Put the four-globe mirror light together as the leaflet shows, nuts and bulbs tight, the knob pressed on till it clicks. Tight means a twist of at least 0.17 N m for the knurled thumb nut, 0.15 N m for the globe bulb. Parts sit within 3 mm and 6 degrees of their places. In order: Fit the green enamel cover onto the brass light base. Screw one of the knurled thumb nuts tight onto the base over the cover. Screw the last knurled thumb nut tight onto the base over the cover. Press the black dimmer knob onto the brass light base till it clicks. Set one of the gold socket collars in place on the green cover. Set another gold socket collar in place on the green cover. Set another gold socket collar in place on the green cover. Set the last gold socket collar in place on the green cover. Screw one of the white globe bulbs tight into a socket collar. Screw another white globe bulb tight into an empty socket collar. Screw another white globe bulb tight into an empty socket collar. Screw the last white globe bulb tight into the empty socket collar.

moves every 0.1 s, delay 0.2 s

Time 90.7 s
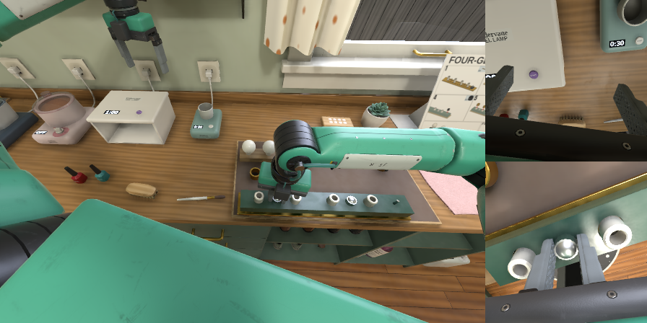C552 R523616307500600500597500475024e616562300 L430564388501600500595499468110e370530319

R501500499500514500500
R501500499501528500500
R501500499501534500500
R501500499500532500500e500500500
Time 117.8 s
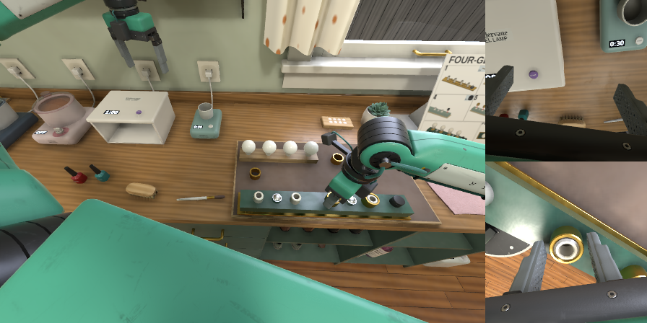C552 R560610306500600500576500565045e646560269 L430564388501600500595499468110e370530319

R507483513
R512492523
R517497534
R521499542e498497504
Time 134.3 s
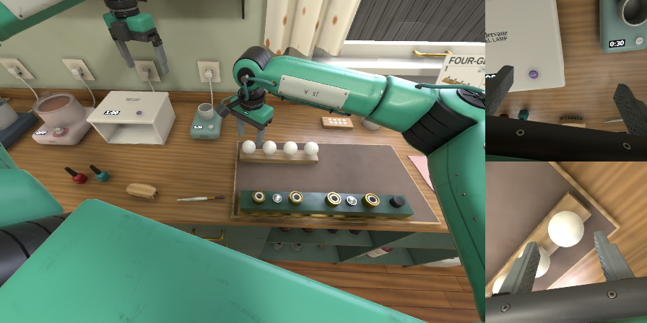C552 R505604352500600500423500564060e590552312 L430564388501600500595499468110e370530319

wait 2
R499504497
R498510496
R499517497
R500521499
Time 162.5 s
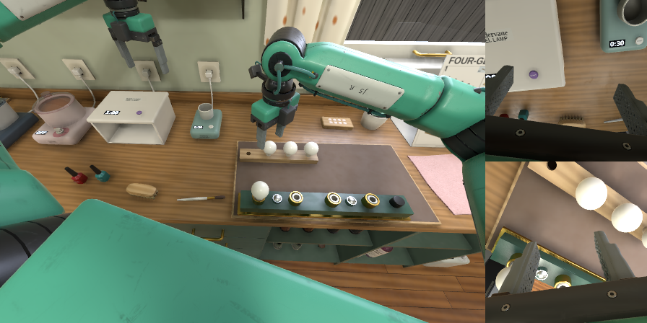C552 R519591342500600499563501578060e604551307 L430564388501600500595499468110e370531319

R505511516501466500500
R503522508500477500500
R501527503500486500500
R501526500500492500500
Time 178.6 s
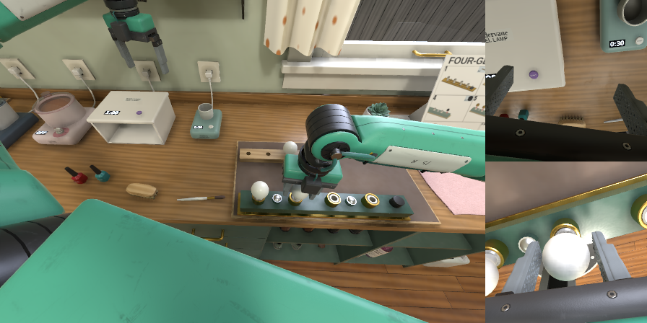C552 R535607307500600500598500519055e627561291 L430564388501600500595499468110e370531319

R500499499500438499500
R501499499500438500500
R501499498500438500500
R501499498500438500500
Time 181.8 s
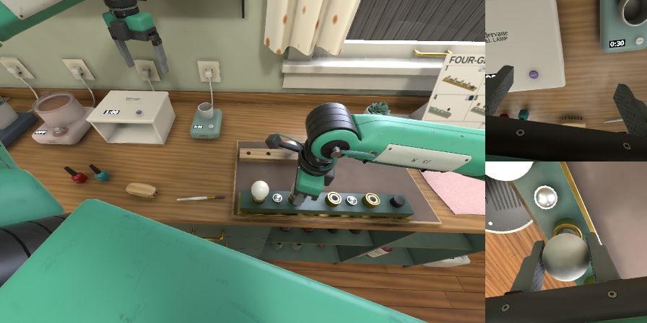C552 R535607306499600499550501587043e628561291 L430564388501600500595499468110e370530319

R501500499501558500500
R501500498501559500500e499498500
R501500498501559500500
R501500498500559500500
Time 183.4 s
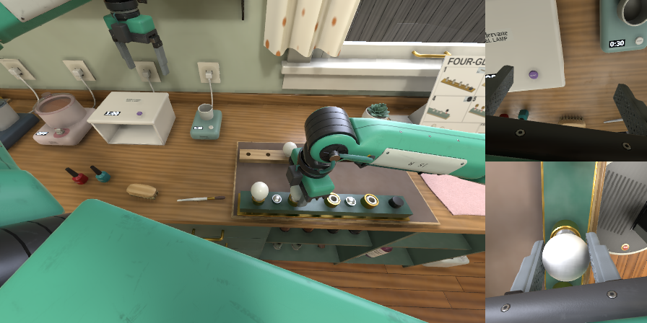C552 R535608306500600500519500402047e627562291 L430565388501600500595499468110e370531319

R501499499
R501499499501496500500
R501499499501475500500e502498499
R501499499500453500500
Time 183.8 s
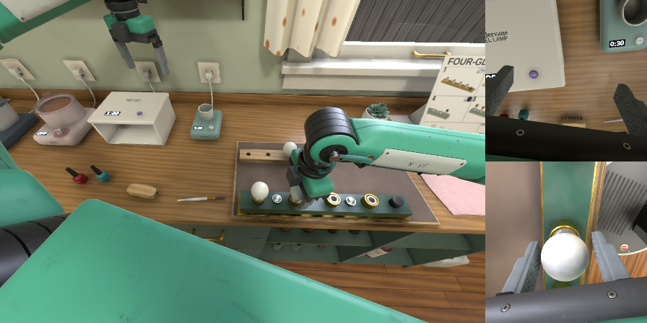C552 R535609306500600501525500403055e627562291 L430565388501600500595499468110e370531319

R500499500499441500500
R500499500500438500500
R500500499500438500500
R501500498500438499500e501498500
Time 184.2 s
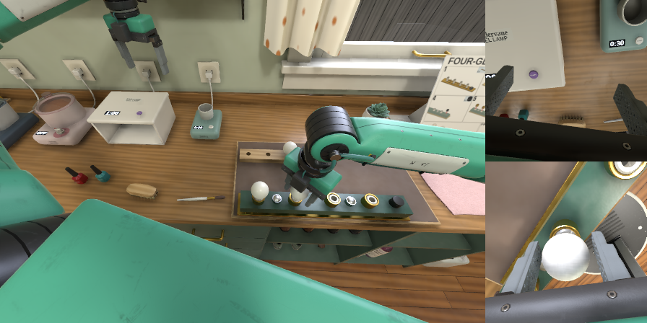C552 R535608307500600500583500444055e627562291 L430565388501600500595499468110e370531319

R500499498500438499500
R500499499500438500500
R500499499500438500500
R501500499500438500500
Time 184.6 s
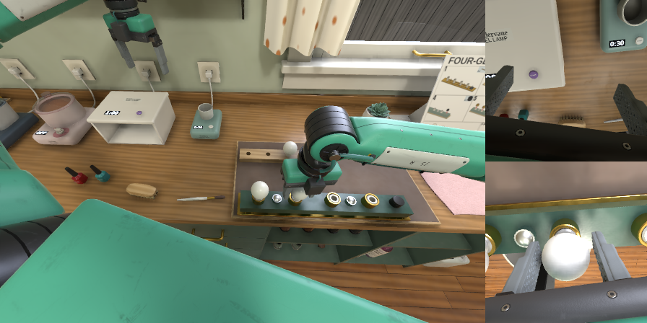C552 R535608306500600500596500530055e627561292 L430564388501600500595499468110e370531319

R500499498500438500500
R500499498500438500500e499498500
R500499499500438499500
R501500499500438499500
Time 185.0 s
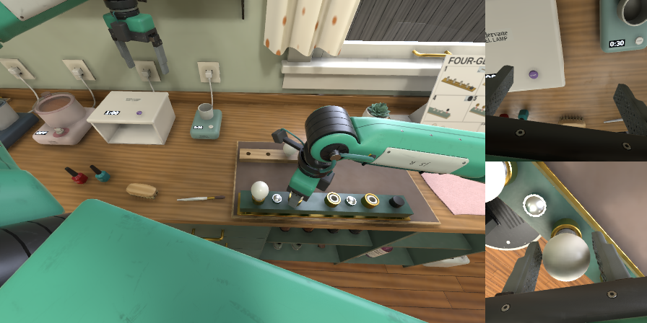C552 R535608306500600500526500596055e627561292 L430564388501600500595499468110e370531319

R501500498500438500500
R501499498500438500500
R501499499500438500500
R500499499500438499500e499498501
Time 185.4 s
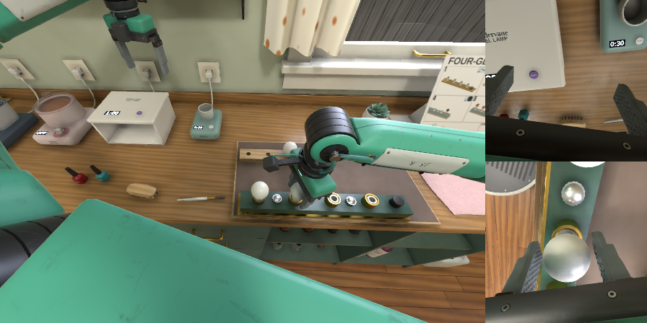C552 R535608306500600500441499581055e627561291 L430564388501600500595499468110e370531319

R500500499500438499500
R501499499500441499500
R501499498500453500500
R501499498500468500479
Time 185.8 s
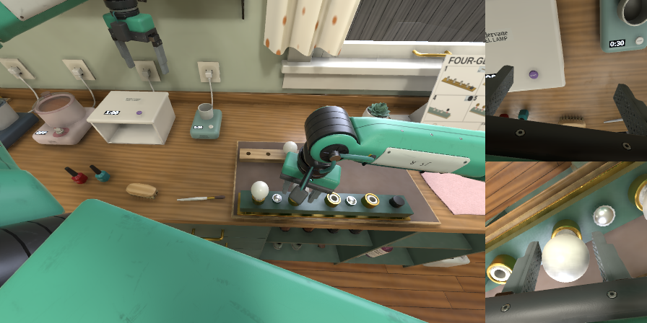C552 R535608306500600501402500518055e627561291 L430564388501600500595499468110e370531319

R501500499500484500500
hold
hold
R500500499500504500500
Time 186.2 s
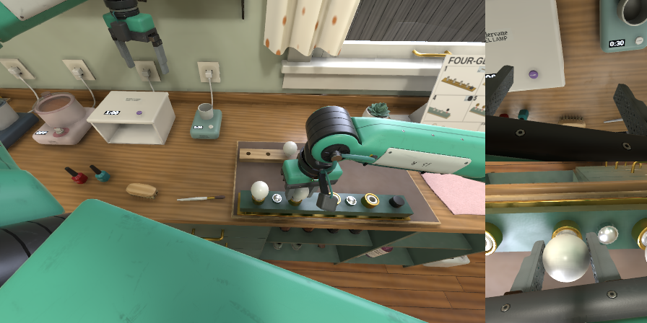C552 R535608306499600501401500488043e628561291 L430564388501600500595499468110e370531319

R500500499500523500500
R500500499500545500500
R500500499500556500500e499498501
R501500499500558501500
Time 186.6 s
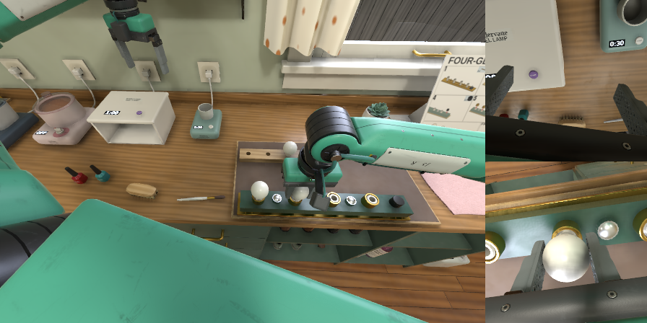C552 R535608306500600500402500520043e627561292 L430564388501600500595499468110e370531319

R501500499500559501500
R501500499500559501500
R501500499501559501500
R501500499501558501500
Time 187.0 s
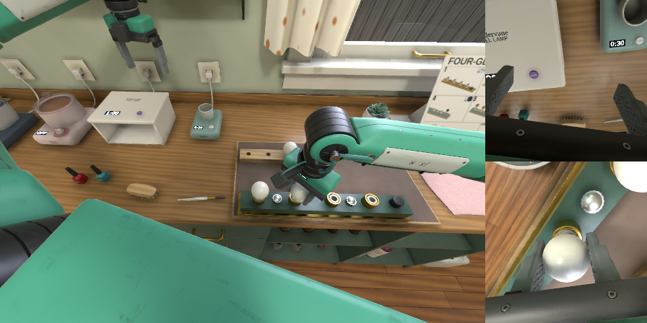C552 R535608306500600500449500586043e627561292 L430565388501600500595499468110e370531319

R502500499501558501500e500499499
R502500499501559501500
R502500499501559500500
R502500498501559500500
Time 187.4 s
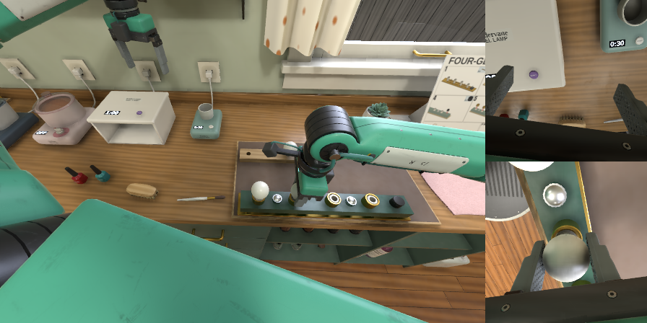C552 R535608306499600500541501591043e628561291 L430564388501600500595499468110e370530319

R502500498501558500500
R502500498501558500500
R502500498501559500500
R501500497501559500500e501498500
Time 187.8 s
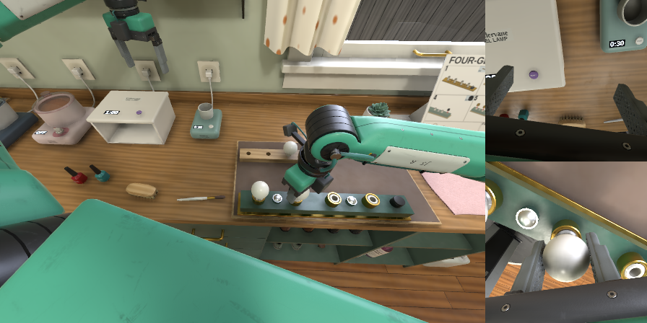C552 R535608307499600500595501531043e628561291 L430564388501600500595499468110e370530319

R501500497500558500500
R501500497500558500500
R501500497500559501500
R500500497500559501500
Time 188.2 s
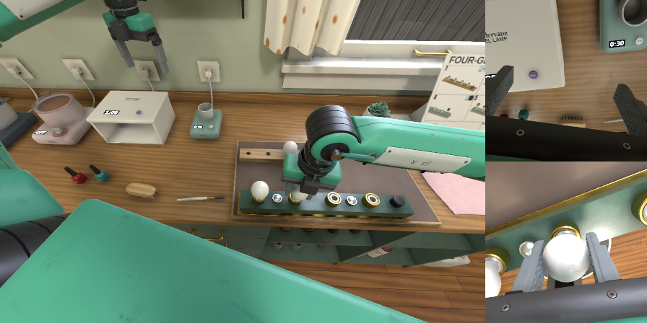C552 R536608307500600500591500459043e627561291 L430564388501600500595499468110e370530319

R500500497500559501500
R501500498500557501500
R502500499500538500500
hold
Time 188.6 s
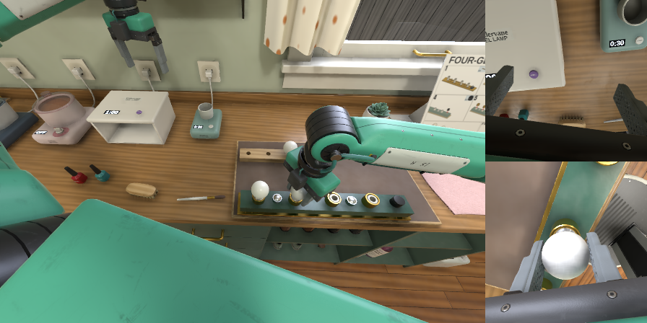C552 R535608306499600500527500404044e628562291 L430564388501600500595499468110e370530319

R502501498500505500500
hold
R501501498500503500512
hold
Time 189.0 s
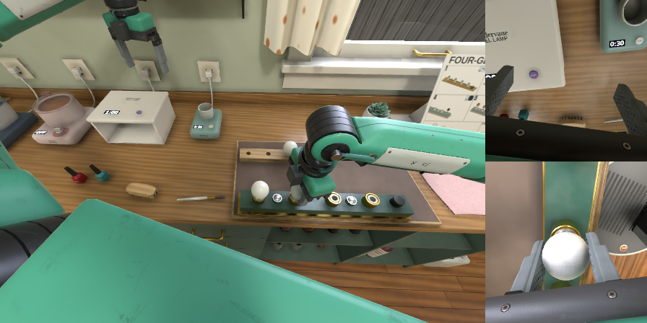C552 R535608306499600500521500402046e628562291 L430564388501600500595499468110e370530319

hold
R501499499
R501497499
R501487499
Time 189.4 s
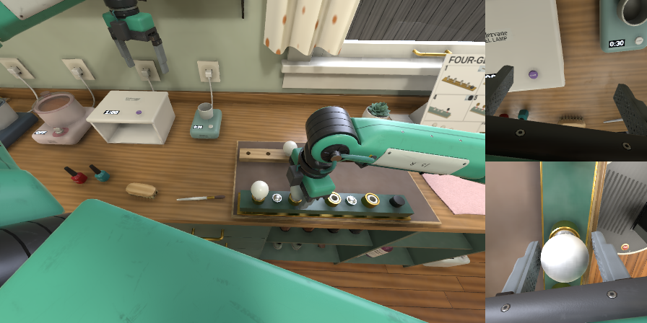C552 R535608306499600500519500402055e628562291 L430564388501600500595499468110e370530319

R500475499
R500463499500499500500e498473502 Le502500503
R501456500500496500500e499457499
R501461507500486500500e498463499
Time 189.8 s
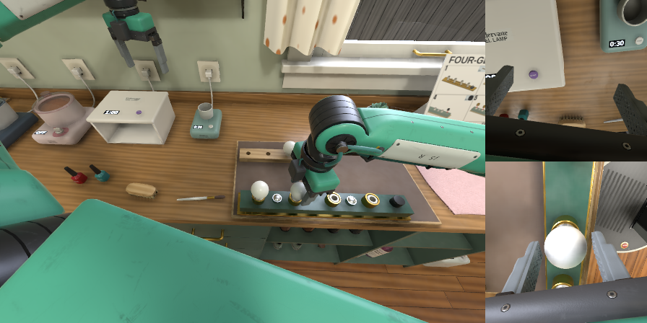C552 R535599306500600500519500402055e627556292 L430564388501600500595499468110e370531319

R502473514500474499505e497481501
R502486523500461499500
R503493528500452500500
R503498531500448500500e495500504
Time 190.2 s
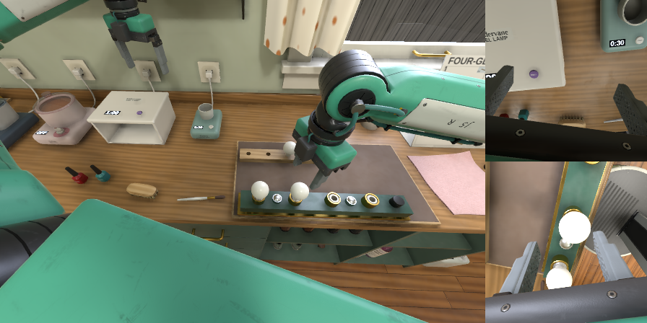C552 R536587314500600500559500419060e626546292 L430564388501600500595499468110e370531319

R503499531500447500500e495492503
R502498531501446500500e493496505
R502499531501446500500
R503499532501446500500
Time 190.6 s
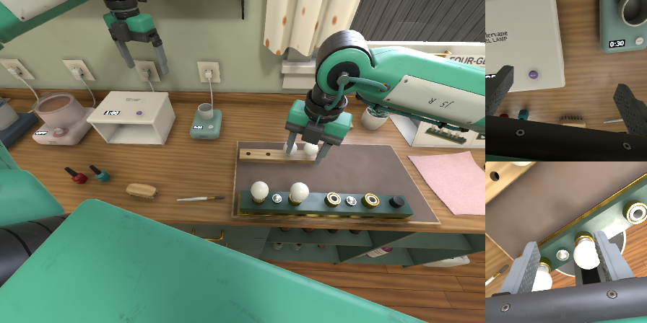C552 R537587326500600500596500473060e624545294 L430564388501600500595499468110e370531319

R503500532500446499500
R503499531501446499500
R502500530501447500500
R503505528501451500500
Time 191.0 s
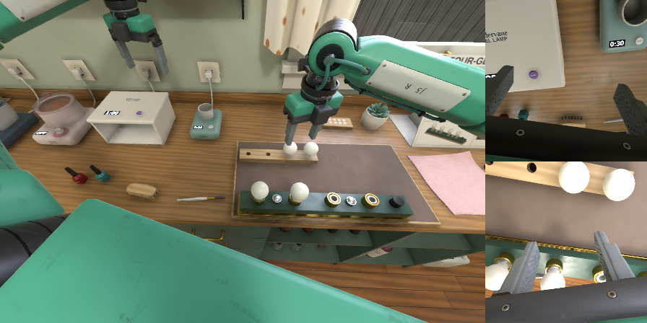C552 R538587341500600500582500557060e620548297 L430564388501600500595499468110e370531319

R502512524500456500500
R502524516500468500500
R501533508501479500500
R501534502501488500500
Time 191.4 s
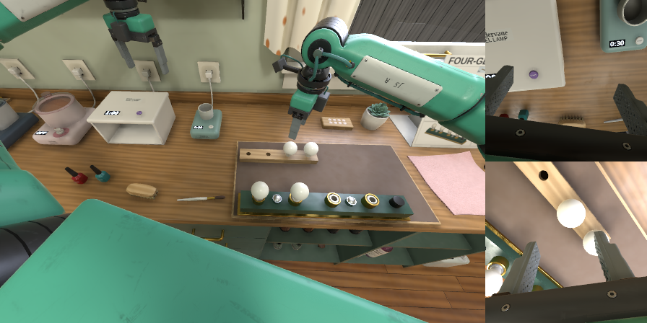C552 R538593350500600500543501590060e616552300 L430564388501600500595499468110e370531319

R501526499501493500500
R501514498
hold
R500500499
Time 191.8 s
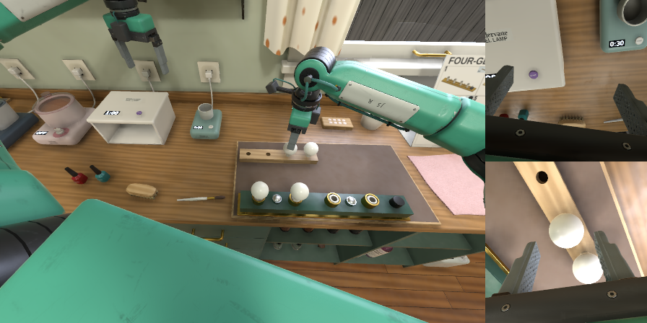C552 R538604351500600501532500595060e617558299 L430564388501600500595499468110e370531319

hold
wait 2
R501504498
R501510498499500500500
R501517499
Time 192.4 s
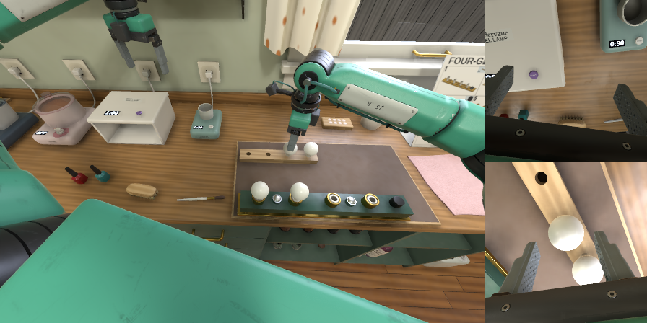C552 R538605351500600501532499595060e617559299 L430564388501600500595499468110e370531319

R500521500
R500523499
R500521498
R501513499
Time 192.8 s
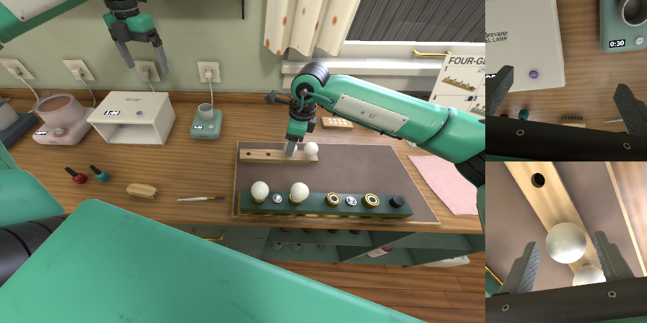C552 R538614351500600499532501595060e617563299 L430564388501600500595499468110e370531319

R501506499
R501501499
hold
R500499499501500500478
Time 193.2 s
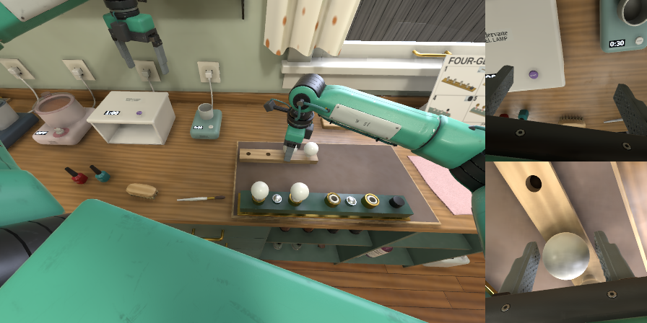C552 R538617351500600500532500595060e617565299 L430564388501600500595499468110e370531319

hold
hold
hold
hold
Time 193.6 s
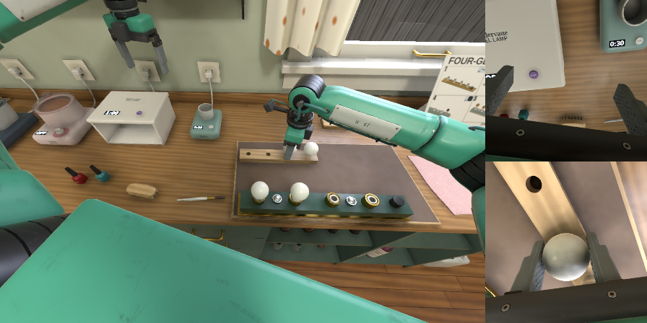C552 R538617351500600500532500595043e617565299 L430564388501600500595499468110e370531319

hold
R501487498500485500500
R501474498500469500500
R501463498500456500500
R501460497500449500500
R503461492500446500500
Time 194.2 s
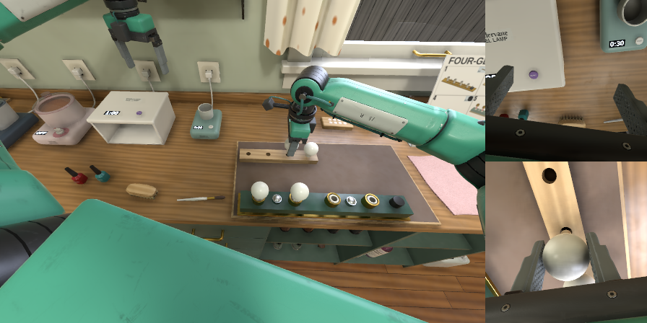C552 R538609351500600500495500600043e617560299 L430564388501600500595499468110e370531319

R506466486499445499500
R511474477499445499500
R516481469500446500500
R521490459500446500500
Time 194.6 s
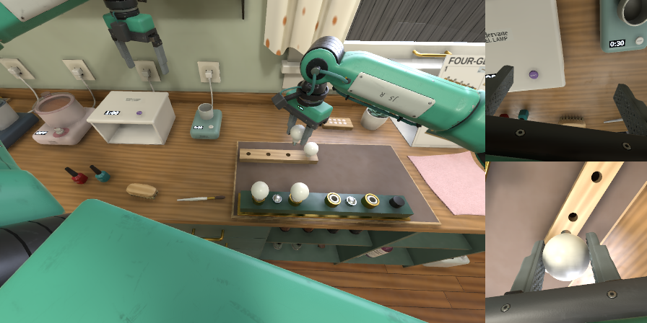C552 R541594344500600500419500559043e620553297 L430564388501600500595499468110e370531319

R524495452500445499500
R525499447499445499500
R525500446499445499500e532492466
R525502447499446499500e532490463
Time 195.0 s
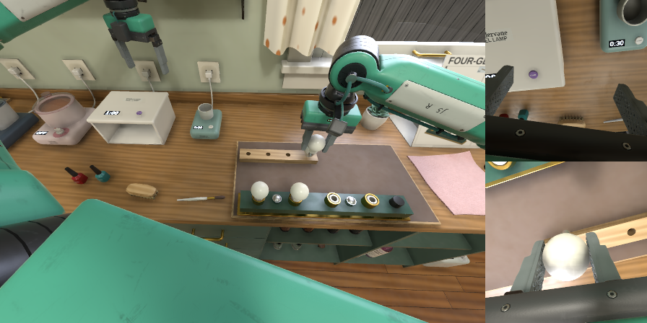C552 R550592327500600501400500494043e632554287 L430564388501600500595499468110e370531319

R524502450499450499500e530496463
R518505461499462500500
R512506475499475500500
R506505488499488500500
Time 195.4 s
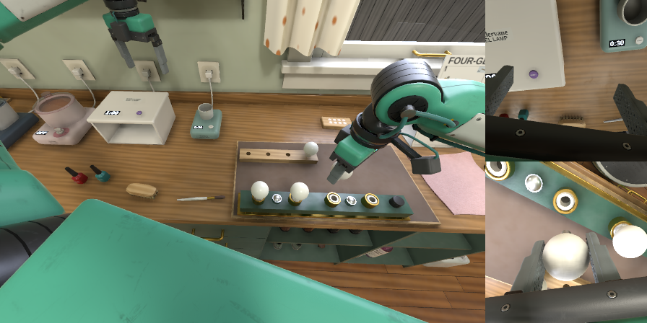C552 R559593307499600501430500429043e644552273 L430564388501600500595499468110e370531320

hold
hold
hold
R501504499500494500500
R501510499500489500500
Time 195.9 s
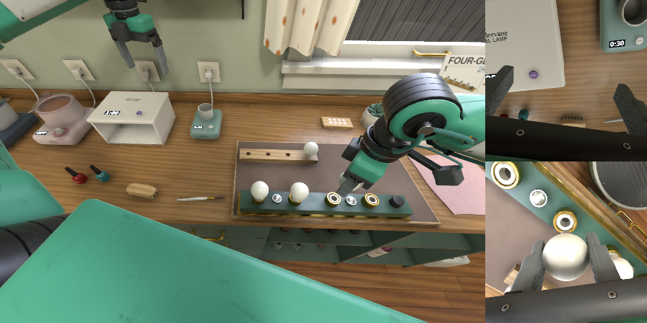C552 R560594306500600500434500425043e646553270 L430564388501600500595499468110e370531319

R501516499500491500500
R501519499
R500516499
R500511498
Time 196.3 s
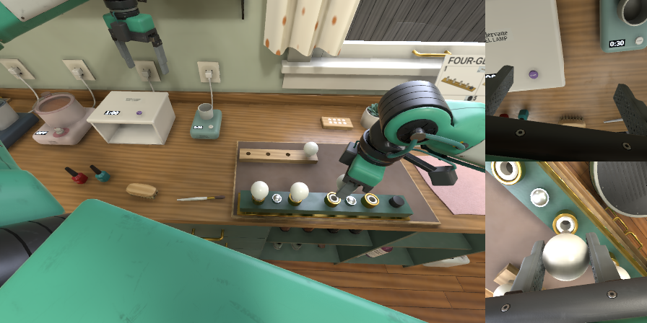C552 R560600306500600500443500418043e646557270 L430564388501600500595499468110e370531319

R500508499
R501508499
R501508499
R501508499500504500500
